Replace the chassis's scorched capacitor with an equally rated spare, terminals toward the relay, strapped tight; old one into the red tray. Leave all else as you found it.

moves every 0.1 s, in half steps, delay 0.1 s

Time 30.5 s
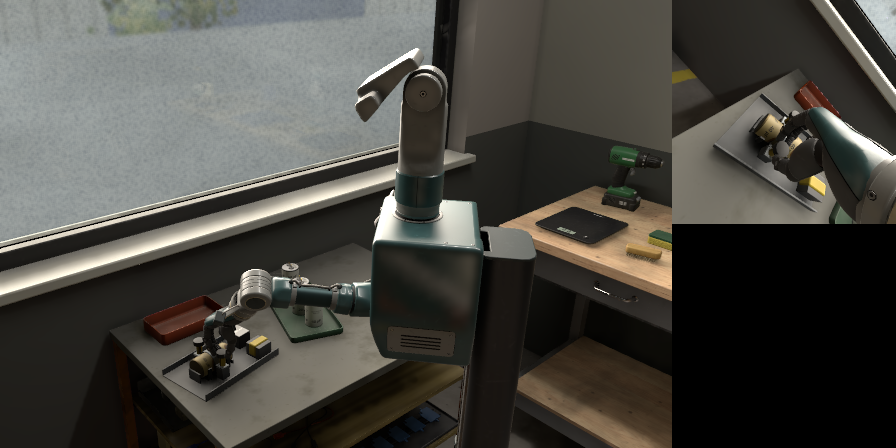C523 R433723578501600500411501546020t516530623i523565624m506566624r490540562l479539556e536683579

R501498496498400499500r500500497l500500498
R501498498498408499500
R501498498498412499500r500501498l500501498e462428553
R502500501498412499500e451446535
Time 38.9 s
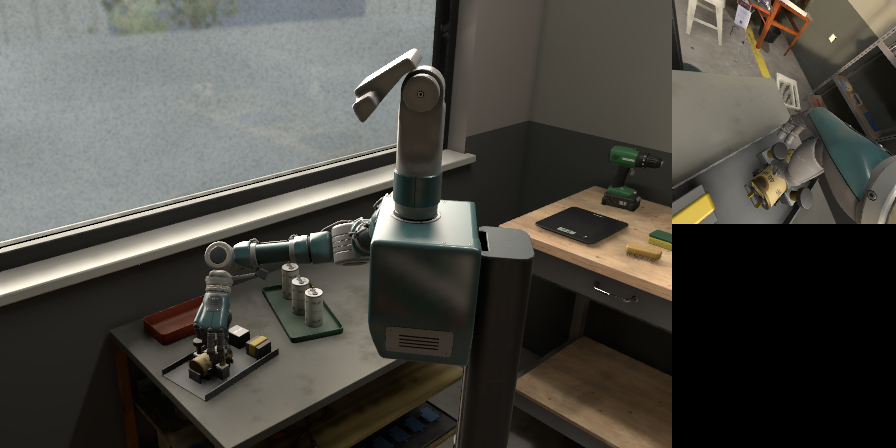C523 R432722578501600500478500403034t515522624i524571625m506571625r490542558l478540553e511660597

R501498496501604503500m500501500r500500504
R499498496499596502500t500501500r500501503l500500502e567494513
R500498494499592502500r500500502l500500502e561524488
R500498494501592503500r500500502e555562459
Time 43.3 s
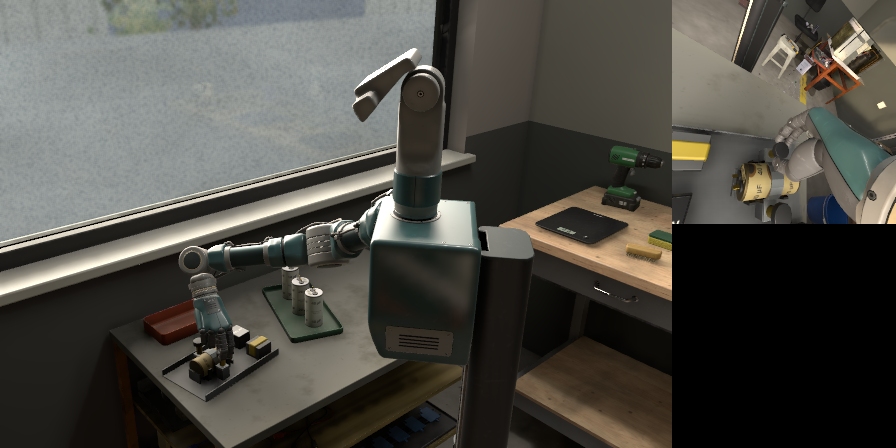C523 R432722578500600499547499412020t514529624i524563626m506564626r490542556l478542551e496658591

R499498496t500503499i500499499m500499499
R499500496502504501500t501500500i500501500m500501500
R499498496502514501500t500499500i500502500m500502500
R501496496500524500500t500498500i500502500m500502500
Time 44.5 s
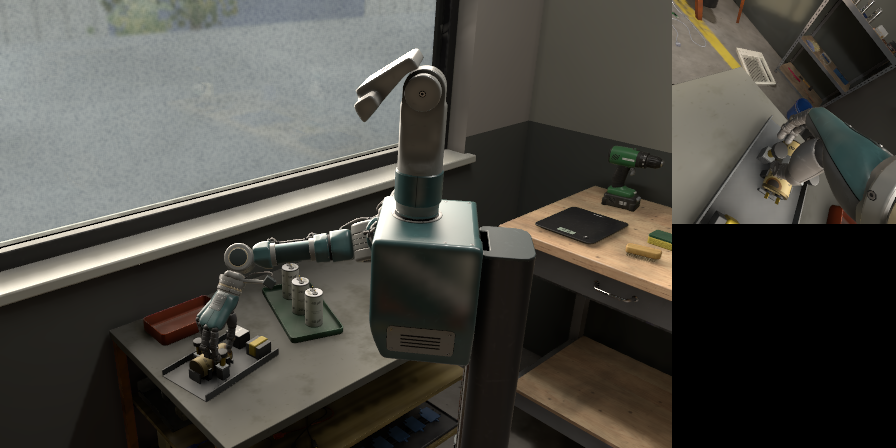C523 R433722578501600500439501420035t515522624i524572625m506572625r490540563l479539557e523659601

R500500494501592503500e561528486
R500498492499592502500e554566456
R502500494499596502500e539578441
R503500499502600501500
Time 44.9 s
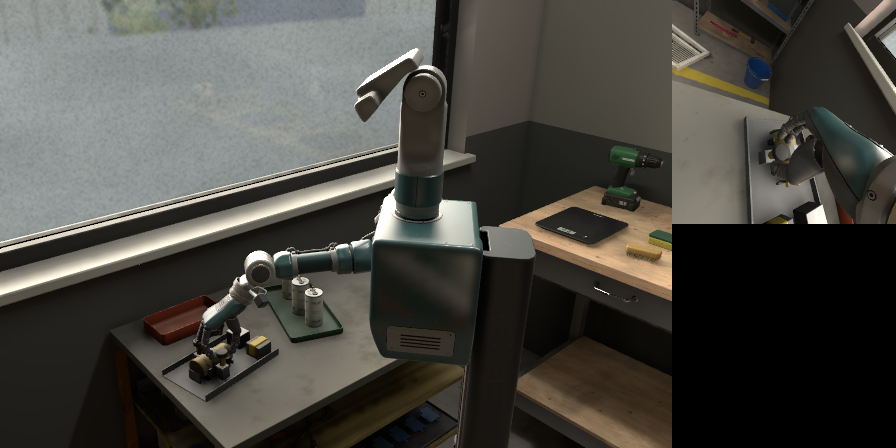C523 R432721577500600499402500478035t515522624i524572625m507572625r490540566l478539559e536665598

R500498500504606501500
R500498500504610501500
R501500498502612501500
R503502499502614501500
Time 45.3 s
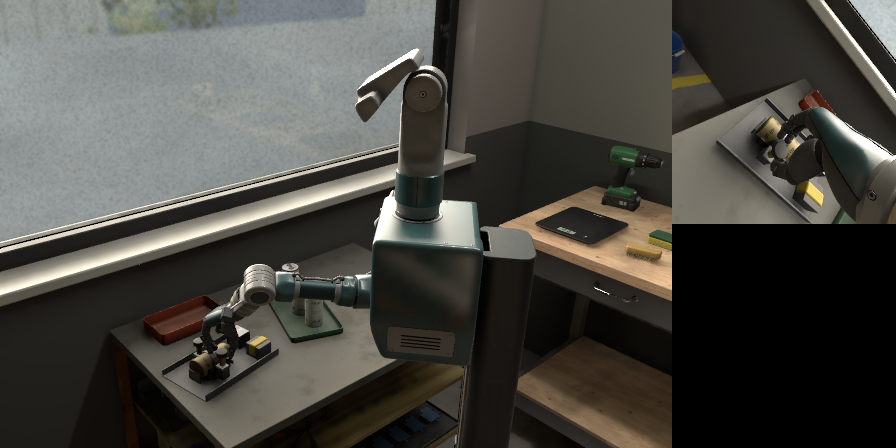C523 R432721578500600499416500554035t515522624i524572625m507572625r490540566l478539559e537682581

R503504497503614499500
R501506496501612498500
R502504494501598498500
R502502494503556499500
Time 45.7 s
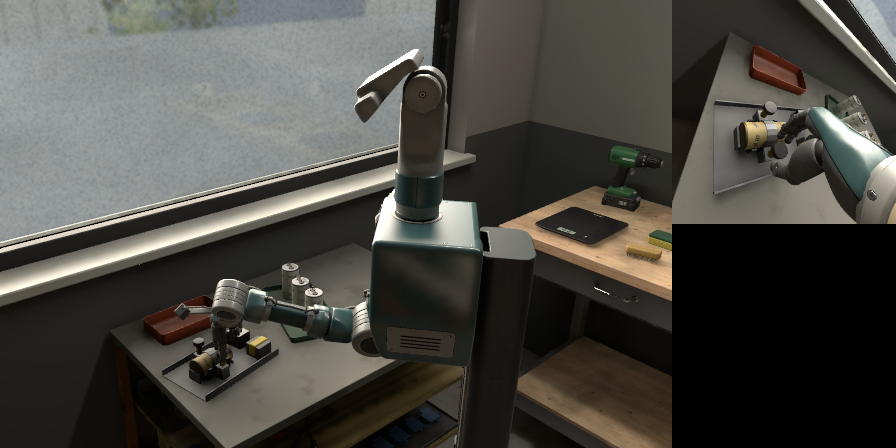C523 R432722578499600499482501598035t515522624i524572625m507572625r490540566l478539559e522693558

R502500494503518499500
hold
hold
R501500496501492498500t500504500i500496500m500496500
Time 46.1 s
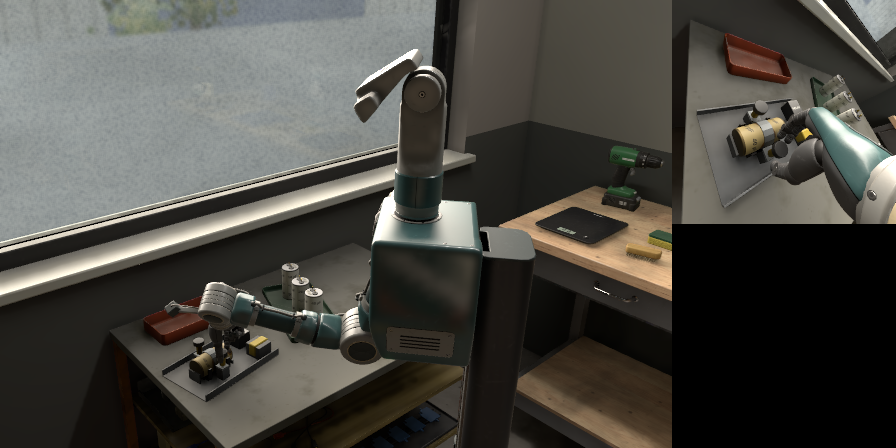C523 R433723578499600500498500600035t515522624i524572625m507572625r490540566l478539559e515693552

R501500496501482498500t500509500i500490500m500490500
R503500499500466500500t500512500i500488500m500488500
R503500499498448499500t500503500i500497500m500498500e544494545
R501500496498422499500t501502499i499500499m500500499
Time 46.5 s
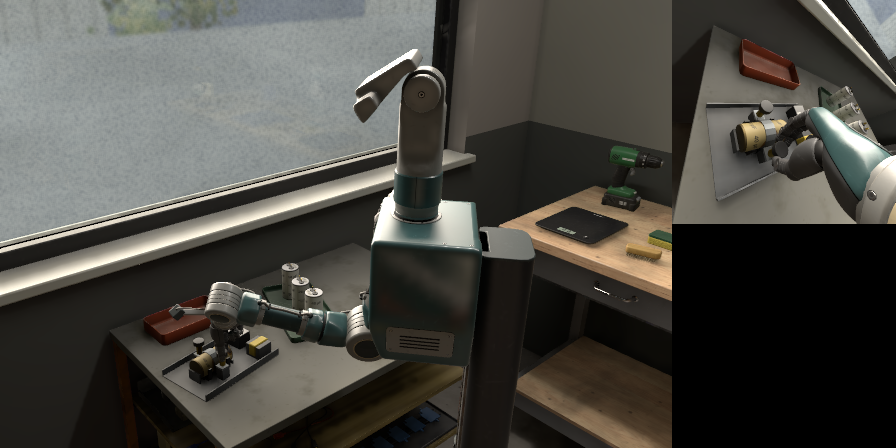C523 R432723578500600500480500598021t515528625i524565626m507565626r490540566l478539559e519693555

R501502496500400500500t501508497i499497498m499497497r500500497l501500497
R501500496500390500500t501511496i499495498m499495497e576454604
R501498496498388499500r500500497
R501498496498388499500t500512497i499492498m500493498r500500497l501501498
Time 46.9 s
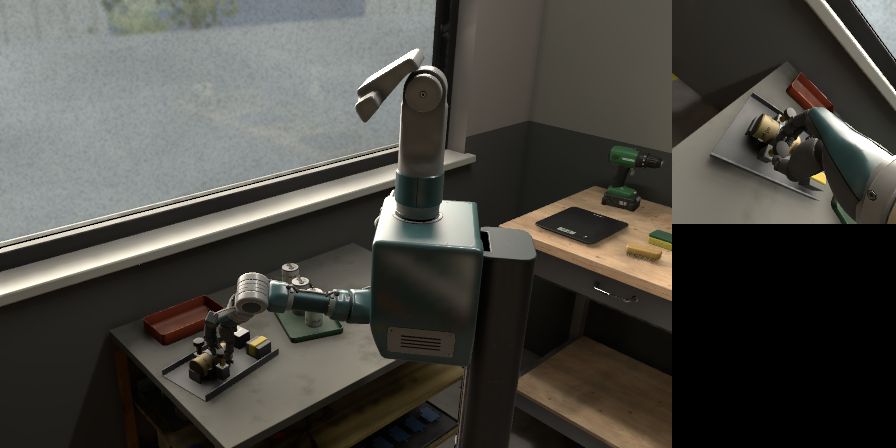C523 R433723578501600500419500559020t516530623i524565625m506565625r490540563l479539557e533688572

R501498496498390499500l501501498
R501498496498398499500r500500497l500501498
R503498499498406499500i499494499r500501497l500500498
R503498499498410499500e466426556
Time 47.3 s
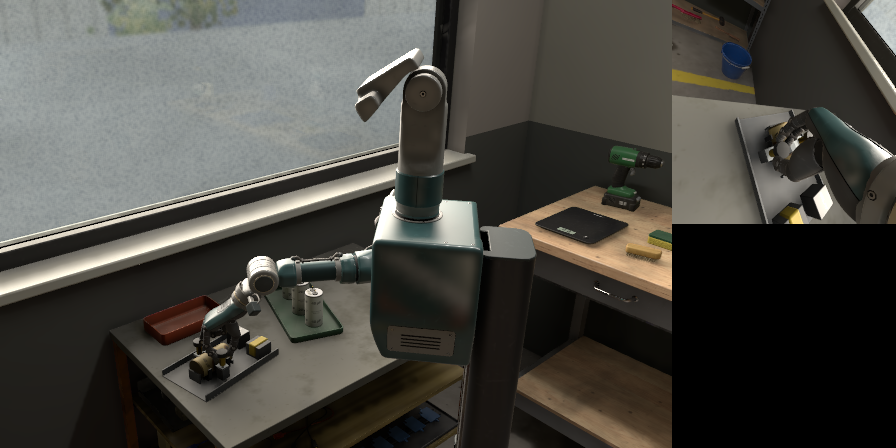C523 R433723578501600501401501483020t514529624i524564625m506565625r490540560l479540554e538670594

R503500499498412499500r500501497l500501498e452440539
R502500501498412499500
R502498501498404499500
R503498499498392499500i499494498r500501499l500501499
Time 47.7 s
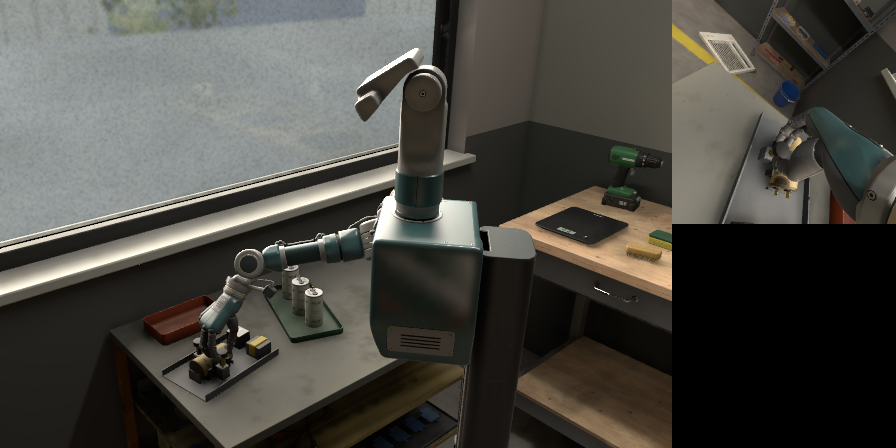C523 R432723578500600501433501426020t515529624i524564626m506565625r490541557l478541552e528658602

R501496498499388497500
R501496496499388497500
R501494496499388497500t500512496i499493498r499501499
R503492497501394498500
